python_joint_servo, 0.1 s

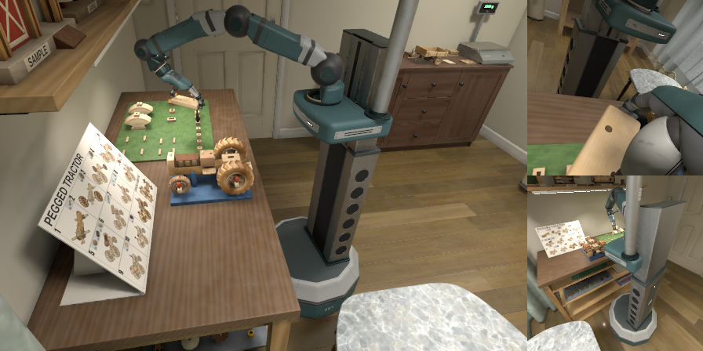R joints 25 60 54 104 -157, 523 -246 1021, -17 -18 -97, -73 69 0, 96, tips 16 -23 117, 21 114 120, 5 114 122. Torso joints 716. Base. Camera 649 990 1560, -28 -75 -59, -95 32 4
arm.servo_j([0.436, 1.054, 0.950, 1.820, -2.734])
arm.gripper.move(0.096)
arm.move_thumb(0.016, -0.023, 0.117)
arm.move_index(0.021, 0.114, 0.120)
arm.move_middle(0.005, 0.114, 0.122)
torso.move(0.716)
base.move(0.000, 0.000, 0.000)

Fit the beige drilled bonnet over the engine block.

arm.servo_j([0.336, 1.051, 0.958, 1.821, -2.728])
arm.move_thumb(0.014, -0.013, 0.120)
arm.move_index(0.020, 0.095, 0.125)
arm.move_middle(0.005, 0.103, 0.124)
